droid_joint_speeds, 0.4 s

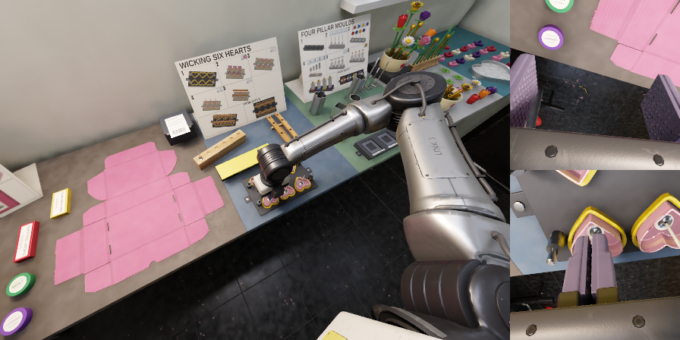R joints 95 55 -117 127 78 -70 84, 394 -240 839, 0 0 -100, -17 -98 0, 1. L joints 101 48 -93 69 95 -97 21, 620 407 1043, 0 0 -100, 0 -100 0, 94. Torso joints 265. Camera 215 -42 1399, 42 -32 -85, -61 -79 0

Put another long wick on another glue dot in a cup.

[0.00, 0.00, 0.00, 0.00, 0.00, 0.00, 0.00, 0.78, 0.00, 0.00, 0.00, 0.00, 0.00, 0.00, 0.00, 0.00, 0.000]
